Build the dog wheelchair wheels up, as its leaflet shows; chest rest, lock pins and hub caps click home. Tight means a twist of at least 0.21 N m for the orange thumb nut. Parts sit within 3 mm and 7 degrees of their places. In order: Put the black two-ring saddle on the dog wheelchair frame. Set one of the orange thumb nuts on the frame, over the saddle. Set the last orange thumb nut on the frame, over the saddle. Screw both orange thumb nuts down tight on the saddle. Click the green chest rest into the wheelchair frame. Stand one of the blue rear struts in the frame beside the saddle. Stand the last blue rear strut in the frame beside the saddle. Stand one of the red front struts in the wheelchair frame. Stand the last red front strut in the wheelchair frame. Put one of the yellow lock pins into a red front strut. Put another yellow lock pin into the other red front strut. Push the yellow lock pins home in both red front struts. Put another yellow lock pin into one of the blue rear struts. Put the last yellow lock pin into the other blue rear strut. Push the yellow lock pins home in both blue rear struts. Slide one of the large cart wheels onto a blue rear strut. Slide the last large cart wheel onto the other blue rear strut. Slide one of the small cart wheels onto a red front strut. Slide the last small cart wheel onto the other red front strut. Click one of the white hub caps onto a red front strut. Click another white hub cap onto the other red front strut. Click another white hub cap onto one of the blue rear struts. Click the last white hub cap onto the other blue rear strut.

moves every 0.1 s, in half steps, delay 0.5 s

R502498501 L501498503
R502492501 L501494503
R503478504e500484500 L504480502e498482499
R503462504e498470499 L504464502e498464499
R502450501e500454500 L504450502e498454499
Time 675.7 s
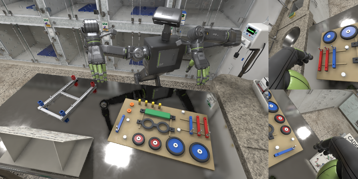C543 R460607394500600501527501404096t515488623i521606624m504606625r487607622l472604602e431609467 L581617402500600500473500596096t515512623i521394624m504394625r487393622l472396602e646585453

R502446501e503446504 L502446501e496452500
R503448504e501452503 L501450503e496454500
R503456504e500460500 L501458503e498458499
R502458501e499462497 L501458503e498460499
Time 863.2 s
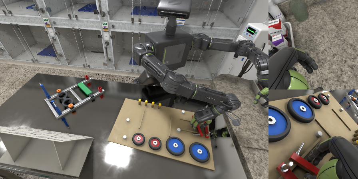C543 R593674358502600499400502496018t515530624i524562626m507563625r490540566l478539560e548611383 L674642376473591469404477515037t515480625i523427625m507427626r490460566l479461559e685606467

Rt501511497i498494498m499496498r500500499l500500499
R497496501t502522493i498489497m499492496r500500497l501500497 Lt500501499i500499500m500499499
R497488501t503529489i497486495m499488494 L498500499501500498500
R497476501t502527489r500500497l501501497 L497502496504498497500t500501500m500499500
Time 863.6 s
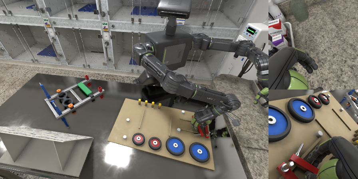C543 R593674358502600499400502496012t515531624i524558626m507559625r490540566l478539560e548611383 L674642376473591469404477515037t515480625i523427625m507427626r490460566l479461559e685606467

R496460500496498500500i497485494m499487493r500500497l501501497 L495508493506498496500
R496444495492498498500r500500497e496460498 L493512492507496495500e496502487
R495436479484498496500r500500497l500500498e492450498 L492514489508496493500e491504469
R493436461471496494500e488452496 L492514489511496492500
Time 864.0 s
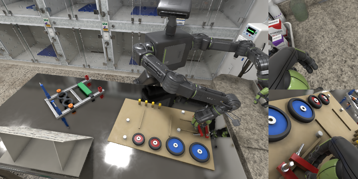C543 R593674358502600499400502496009t516534624i524557625m506557625r490540564l479539557e548611383 L674642375473591470404477515039t515480624i523426625m507426625r490460566l479461559e685606467

R492446436462494492500r500501497l500500498e485446499 L495516488511496492500
R493460418454492490500e485456499 L495518488509496491500
R493470409450492488500e484474496 L494516490508496493500
R492478406450492488500r499501499l500501499e483492494 L493514492507496495500
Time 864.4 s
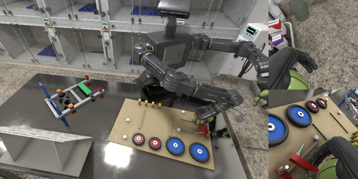C543 R593665356503600495400502495008t515534624i523557625m505557625r490540560l479540555e546603382 L674645374477593473403479512040t515481624i523426625m507426625r490460566l479461559e683607462

R491486408452492489500e480528486 L495510493507498495500
R491490412455492491500e476558481 L497504496505498496500
R493496434465494493500m500488494r500501499l500501499e484556487 L496500498
R494496459476496494500e490538493
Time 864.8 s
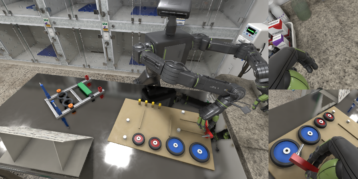C543 R592654337511591461401507487008t515534624i523557625m505557625r491541557l479540552e542594381 L673650371483597480401485507040t515481624i523426625m507426625r490460566l479461559e680607456

R496498482e495522497
Re500510500
R496500503498500499500
hold
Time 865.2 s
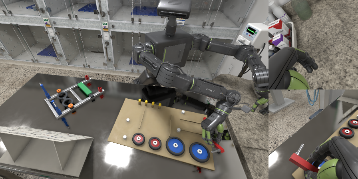C543 R592651317520574436403508479008t515534624i523557625m505557625r490542557l478541551e537601378 L673652370486598484401487505040t515481624i523426625m507426625r490460566l479461559e678607453

hold
R497498501
hold
hold
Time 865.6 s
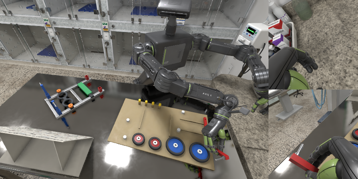C543 R591651315521570432403508478008t515534624i523557625m506557625r490542556l478542551e536604378 L673652370486598484401487505040t515481624i523426625m507426625r490460566l479461559e678607453

hold
hold
B497497496
B490489483
L492496503 B479479465
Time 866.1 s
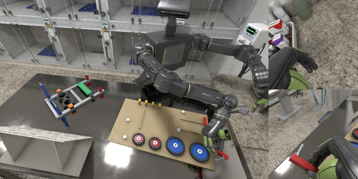C543 R591651314521570432403508478008t515534624i523557625m506557625r490542556l478542551e536604378 L673652370486598484401487505040t515481624i523426625m507426625r490460566l479461559e678607453

B469471450
B463465441
B462464439
B464467443
B471473454
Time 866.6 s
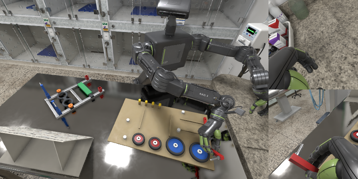C543 R579651315517570431402507483008t515534624i523557625m506557625r490542556l478542551e524604381 L663653366485598484401486510039t515481624i523426625m507426625r490460566l479461559e670607449

Rt501525490i498484494r500501500 B482482470
B493493487
hold
hold
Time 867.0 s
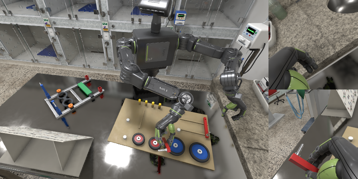C543 R520650326504570428400509503008t515534624i523557625m506557625r490542556l478542551e487604399 L612651359483598487405488530039t515481624i523426625m507426625r490460566l479461559e643607439

Rt504527489i496487494
hold
hold
hold
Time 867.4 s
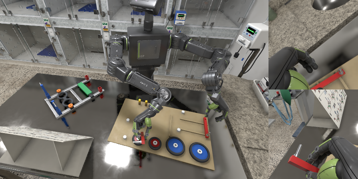C543 R512651328501570429400508506008t513533624i525555625m506558625r490543556l478542551e477604405 L606652358482598488406487533039t515481624i523426625m507426625r490460566l479461559e634608436

hold
hold
Rt505526489i498486494
L497498501
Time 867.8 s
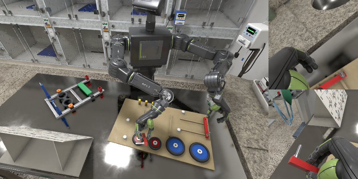C543 R511651329501570428401508506008t513534624i523556625m506558625r490543556l478542551e476604405 L605652358482598488407487533039t515481624i523426625m507426625r490460566l479461559e634607436

L493504496503498495500
L489512490507496490500
L487526482512494486500
L486536479514492480500
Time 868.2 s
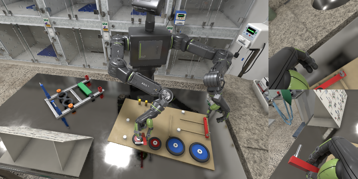C543 R512651328501570429401508506008t513534624i523556625m506558625r490543556l478542551e477604405 L606652358482598488407487533039t515481624i523426625m507426625r490460566l479461559e634607436

Rt506527489m499487493 L487534482514492482500
L491522491509494487500
L496508498
L498500504501500498500
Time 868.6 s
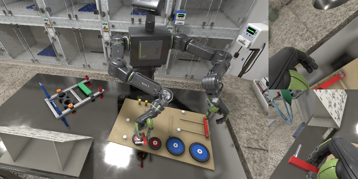C543 R512651329501570428401508506008t513534624i524556625m506558625r490543556l478542551e477604405 L605655356489599493405491530039t515481624i523426625m507426625r490460566l479461559e628608432

hold
hold
L496510498t500495500i500505500m500505500
L494524495499500497500
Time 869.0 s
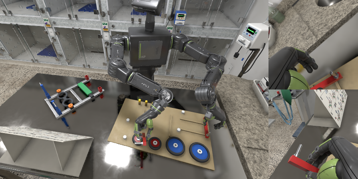C543 R512651328501570429401508506008t515533624i524556625m505557625r490543556l478542551e477604405 L603661353499600500403499525039t515481624i523426625m507426625r490460566l479461559e620610426

L494536495499502497500t500495500i500505500m500505500
L493540496499502497500t500498500i500501500m500501500
L496536498t500493499i500503500m499504499
L497528501t500497500m500502500
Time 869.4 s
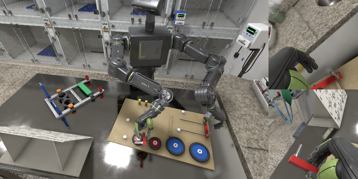C543 R512651329501570428401508506008t515533624i524556625m505557625r490543556l478542551e477604405 L603663353499600500403499525034t515478624i523429625m507429625r490460566l479461559e619610426

L498518504t501491498i500505499m500505499r500500499l500500499
L498512504t500501500i500501500m500500501r500500501l501500500
L499506502i500499500m500499500r500500501l500500501
Ri496485493m500488494 Ll500500501
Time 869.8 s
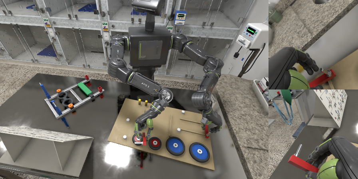C543 R512651329501570429401508506008t515533624i524556625m505557625r490543556l478542551e477604405 L602671351501600500404501526027t515474624i523432625m506432625r490460566l479461559e617615425

hold
hold
Lt500496500i500503500m500504500
hold
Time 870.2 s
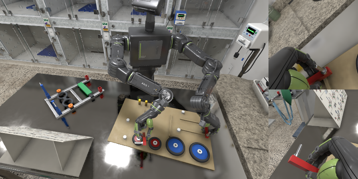C543 R512651329501570428401508506008t515533624i524556625m505557625r490543556l478542551e477604405 L602675351501600500404501526022t515471624i523435625m506434625r490460566l479461560e616617425

Lt500496500i500504500m500504500
Lt500497500i500504500m500504500
Lt500497500i500504500m500504500
Lt500497500i500504500m500505500
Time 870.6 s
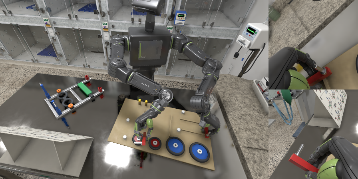C543 R512651329501570429401508506008t515533624i521557625m506557625r490543556l478542551e477604405 L603675351501600500404501526020t515470624i523435625m506435625r490460566l478461560e616617425

Lt500501500i500505500m499500500
Li500505500m500499500
Lt500495499i500502499m500503499
L496498503t501483495i499505497m500508497r500500498l501500498
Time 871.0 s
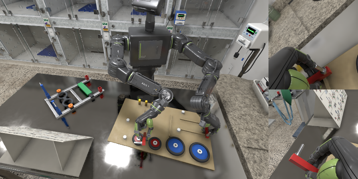C543 R512651329501570428401508506008t515533624i521557625m506557625r490543556l478542551e477604405 L603674351501600500403501526013t515467624i523439625m506440625r490460566l478461560e616617425

Lt503474490i498510495m499512494r500500497l501500497
Rt503526489i499484493m499489495 Li498511495m499512494r500500497
Lt502482494i499509497m500510496r500500497l501500497
Lr500500497
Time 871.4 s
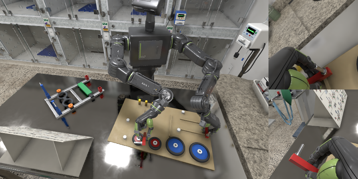C543 R512651329501570428401508506008t515533624i521557625m506557625r490543556l478542551e477604405 L603674352501600500403501526011t515467624i523441625m506441625r490460566l478461560e617617425

Lr500500497l500500498
Lt501482493r500500497l500500498
hold
Lr500499497l500499498
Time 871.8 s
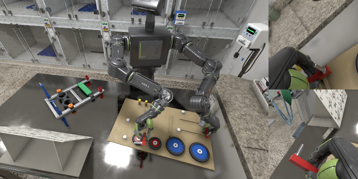C543 R512651329501570429401508506008t515533624i523556625m505557625r490543556l478542551e477604405 L602675352501600500404501526009t516465624i523441625m507442625r490460562l479461556e617617425

hold
R499494502498500499500 L499492502e498490499
R500488500496500500500e500514500 L499480502r499499499l500499499
R500478496488498501500e499522497 L499464502497502501500
R501472494484498501500e496520498 L495446502495504504500
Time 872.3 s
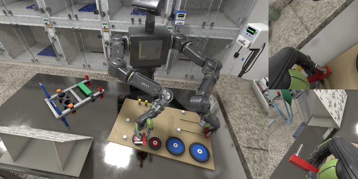C543 R512651329501570429401508506008t514533624i523556625m505557625r490543556l478542551e477604405 L602675352501600500404501526008t516465624i523441625m507442625r490460559l479460553e617617425

R503466490479498501500 L487440503492508512500m498510495r500498499l500499499
R505460487478498500500 L479436501483516520500
R507460486477498502500 L466444496474522529500
R507462486477498502500 L455452491468526536500
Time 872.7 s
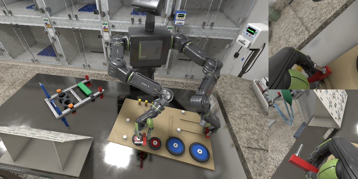C543 R512648328501567426400508505008t514533624i523556625m505557625r490543556l478542551e476606405 L603671351500600499404500527009t516465624i523441625m507442625r490459557l478459552e617614425

R507464486478498500500e511530501 L447462489467528539500
R505464485478498500500e511526501 L441468488467530539500t501479492i498510497m500511495
R505470487481498502500e510518503 L439474487468530540500t502477491i498512496m500512494
R502478492487498500500e509508500 L442478486469528538500t502474489i498513495m499513493
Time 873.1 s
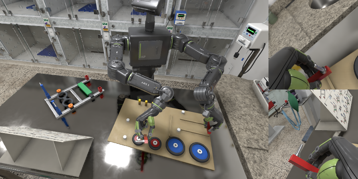C543 R513641324502556417400508503008t514533624i523556625m505557625r490543556l478542551e476608405 L599659351488599490407493536008t516465624i523441625m506442625r490457556l478458551e626610430

R502488496493498501500e509506500 L452482489473522531500
L465488493480516521500
R496496503498500499500 L479492496489510512500t502477491i499511496m501512495
L489496499t502480492i499509496m501510495
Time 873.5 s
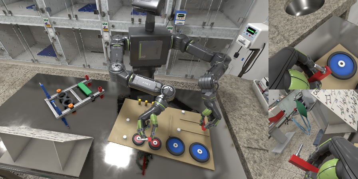C543 R515633320503542409400508500008t514533624i523556625m505557625r490543556l478542551e477613405 L586651347457586473422479558008t516465624i523441625m506442625r490457556l478458551e634614437

R496498503 L495496502t502482494i499508497m500509496
L496498503499500502500m499510495
hold
hold
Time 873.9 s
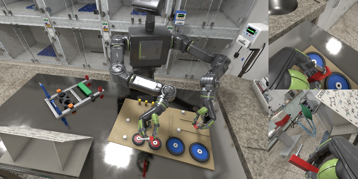C543 R516631319504538408400507499008t514533624i523556625m505557625r490543556l478542551e477613405 L576648345436570468436475573008t515465624i523442625m505442625r490457556l478458551e637618440

B499500498
B495499491
B490498480
B485497470
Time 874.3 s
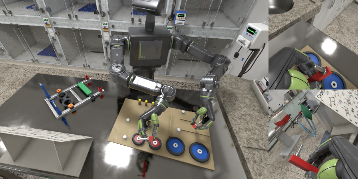C543 R516631319504537407400507499008t514533624i523556625m505557625r490543556l478542551e477614405 L575647344434568468438475574009t515465624i524442625m506442625r490457556l478458551e637619440

B480497460
L497494505 B476497452
B472496444
B469496437
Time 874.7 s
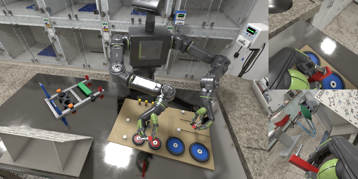C543 R513631320502538407400507501008t514533624i523556625m505557625r490543556l478542551e474614409 L572648344434568469439474575009t515465624i524442625m506442625r490457556l478458551e634619439

B466496431
B463495427
B462495424
B461496422
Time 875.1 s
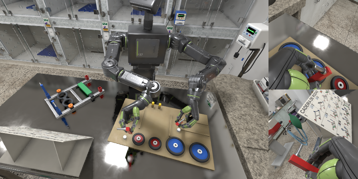C543 R487631333490537408401508514008t514533624i523556625m505557625r490543556l478542551e459613427 L549647349430568478449475582009t515465624i524442625m506442625r490457556l478458551e623618434

B460496421
B461495422
B463495424
B464496428
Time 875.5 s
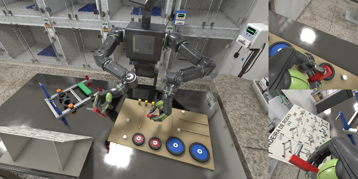C543 R444631365468537413408508537008t514533624i523556625m505557625r490543556l478542551e442613459 L509647365427568496471475592009t515465624i524442625m506442625r490457556l478458551e603619430

B466496433
B470496440
B474496446
B478497455
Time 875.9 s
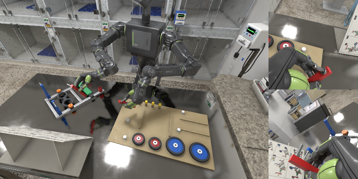C543 R415631400450537422417508556008t514533624i523556625m505557625r490543556l478542551e432614497 L478647387428568511491475596009t515466624i524442625m506442625r490457556l478458551e581619430

B482497464
B487498473
B492499483
hold
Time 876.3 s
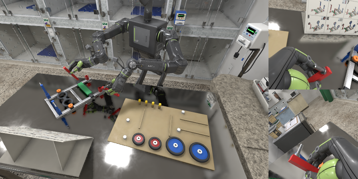C543 R393631442435537434432508572008t514533624i523556625m505557625r490543556l478542551e430614528 L452647415432568526512475596009t515466624i524442625m506442625r490457556l478458551e564619435

Rt504526490i497483492
hold
hold
hold
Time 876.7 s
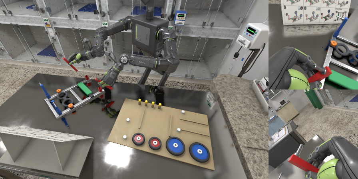C543 R387631460429537440438508578008t514533624i523556625m505557625r490543556l478542551e432614542 L443647428435569532521475595009t515466624i524442625m506442625r490457556l478458551e557619437

Lt503481493
hold
hold
hold
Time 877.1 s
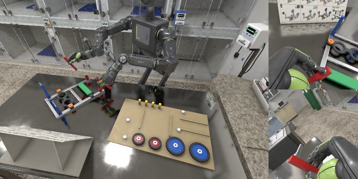C543 R387631459429538440438507578008t514533624i525555625m505557625r490543556l478542551e432614542 L443648427435568533521475595009t515466624i524442625m506442625r490457556l478458551e557619437

hold
R507500508498500504500e501518503 L500494504501504507500
R516502513495498506500e497536510 L499494506503510515500
R526510520493498510500e497552514 L499494506506516528500
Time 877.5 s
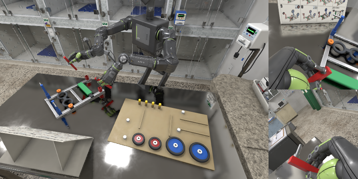C543 R387631459429537440438507578008t514533624i525555625m505557625r490543556l478542551e432614542 L443647428435568532521475595009t516465624i524442625m506442625r490457556l478458551e557619437

R535514524490498515500e501566516 L496490507508522538500
R538522526486498518500e506578519 L495490511510526543500t502480492i498509497m499511495
R539526524486498518500t506527489e514582521 L493490510510526546500t502477491i498510496m499512494
R536528523486498518500e520576519 L491490509510524543500t502475489i498512495m499513493
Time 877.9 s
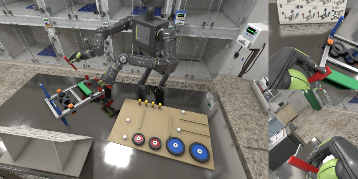C543 R388631460429536440438507578008t514533624i525555625m505557625r490543556l478542551e431617544 L443647428433566534524475594009t516465624i524441625m506442625r490457556l478458551e559620437

R529528522489498517500e521568520 L491490509507520539500t503474489i498513495m499514493e495560518
R526530520490498515500e526568520 L490494511508520538500t502476490i498511496m499513493e478594534
R525532517487498516500e535572520 L490498511508522538500t502475489
R523532516488498514500e540568518 L493498510506520537500t502481493i498509497m500511495
